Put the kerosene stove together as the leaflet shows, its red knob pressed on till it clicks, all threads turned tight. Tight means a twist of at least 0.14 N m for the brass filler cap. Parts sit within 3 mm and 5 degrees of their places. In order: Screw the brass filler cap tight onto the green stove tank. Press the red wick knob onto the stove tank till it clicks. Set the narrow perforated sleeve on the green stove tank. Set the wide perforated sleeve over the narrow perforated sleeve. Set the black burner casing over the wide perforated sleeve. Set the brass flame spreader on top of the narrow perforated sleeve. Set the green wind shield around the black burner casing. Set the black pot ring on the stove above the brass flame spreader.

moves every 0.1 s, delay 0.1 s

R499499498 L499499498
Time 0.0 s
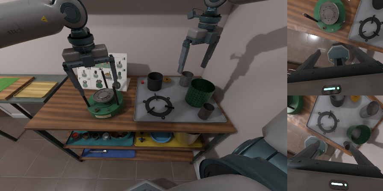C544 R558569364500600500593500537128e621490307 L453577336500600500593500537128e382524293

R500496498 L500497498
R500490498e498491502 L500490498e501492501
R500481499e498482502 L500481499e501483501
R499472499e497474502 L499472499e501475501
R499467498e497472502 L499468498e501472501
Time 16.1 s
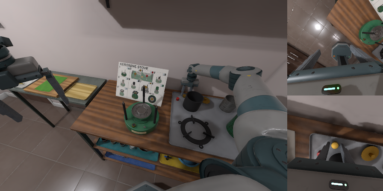C544 R592669422500600499598500481045e610570344 L412577309500600500584500554128e349529255

R500501498
hold
R500499498501500500460
R499498499501500500460
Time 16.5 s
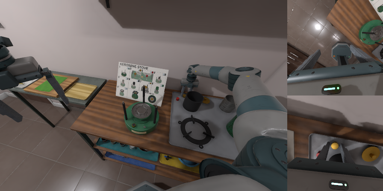C544 R592670422500600499598500481045e610570344 L412577309500600500584500554128e349529255

R499498499500500500461
R500498499500500500500
hold
hold
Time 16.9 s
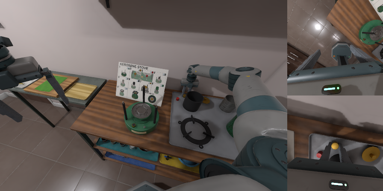C544 R592670422500600500598500481031e610570344 L412577309500600500584500554128e349529255

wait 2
R499493498
R497486498500499500500
R490477495500496500500
R482472491500491500500
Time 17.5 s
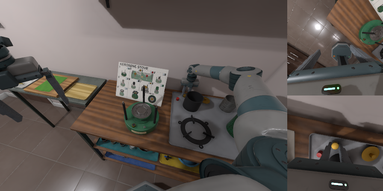C544 R592669421500600500598500481031e611570344 L412577309500600500584500554128e349529255

R470471485500485500500
R460475479500481500500
R452479473500478500500
R449482468499477500500
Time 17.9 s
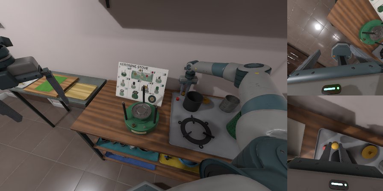C544 R584661418500600500600500495031e614565343 L412577309500600500584500554128e349529255

R448481463499476500500e502488499
R448480459499476501500e501488500
R449479456500477501500
R449479453499477501500
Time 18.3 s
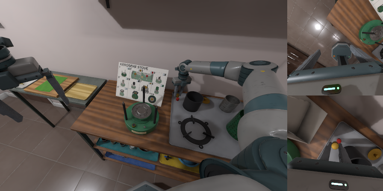C544 R568656407501600500598499521031e616562341 L412578309500600500584500554128e349529255

R449480453499477500500
R448480453499477500500
R447480454499477500500e485492511
R447481454499476500500e483493512
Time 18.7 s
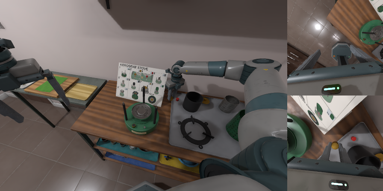C544 R551650393500600500589500546031e616560342 L412579309500600500584500554128e348530255

R447480454499476500500e480491514
R447481454499476500500e475492516
R447481454499476500500e471493517
R448483454499476500500e467493518
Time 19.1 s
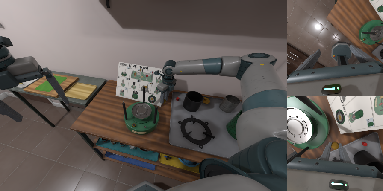C544 R534643378500600500573500568031e610555346 L412577309500600500584500554128e349529255

R447485453500477501500e463495519
R447487453500477501500e457496520
R447490453500477500500e453497520
R447493453499477500500e448497520
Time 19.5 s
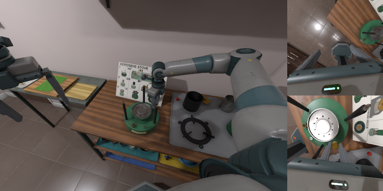C544 R517638364500600500553499585031e599554352 L412577309500600500584500554128e349529255

R447498455499477500500
R448501458499477501500
R450506463500476501500
R455511467500477501500
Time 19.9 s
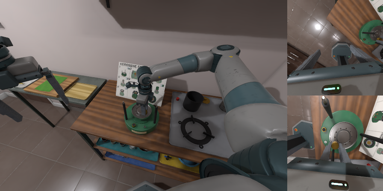C544 R500637350501600500529500596031e582553358 L412577309500600500584500554128e349529255

R463520474500480501500
R472526481500484500500
R483527488500490500500
R492523493
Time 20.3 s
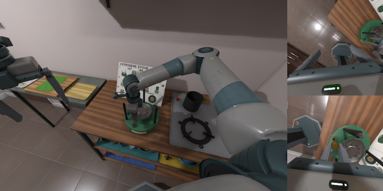C544 R487642341501600500506500600031e567557361 L412577309500600500584500554128e349529255

R498516497500498501500
R501510499e500504500
R501505500
hold
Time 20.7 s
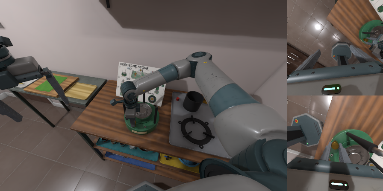C544 R484649339500600500501500600031e564561361 L412577309500600500584500554128e349529255

hold
hold
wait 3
R502499500
hold
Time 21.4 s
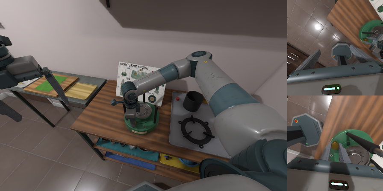C544 R484649339500600500501500600031e564560361 L412577309500600500584500554128e349529255

hold
hold
R501502499
R501506499
R501509499
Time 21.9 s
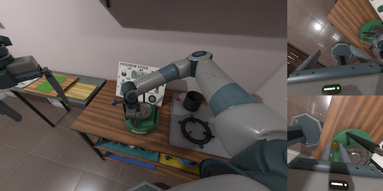C544 R485649340500600500501500600031e564560361 L412577309500600500584500554128e349529255

R500510499
R500510499
R500510498
R501507499
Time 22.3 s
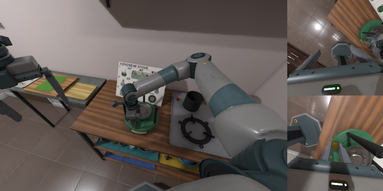C544 R484653339500600500501500600031e564563361 L412577309500600500584500554128e349529255

hold
hold
R501501499501508501500
R501500499502518503500
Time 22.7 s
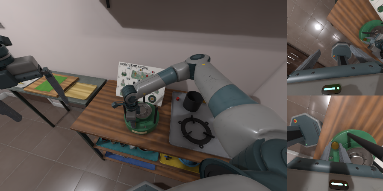C544 R484654340500600500502500600031e563564361 L412577309500600500584500554128e349529255

R501500499502536503500
R501500499501553503500
R501500498500564502500
R501500498499570502500
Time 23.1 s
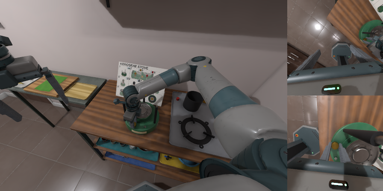C544 R484654339498600502542499591031e565566360 L412577309500600500584500554128e349529255

R500500498498571502500
R500500498498572502500e503516497
R500500498497572503500
R500500498497572503500
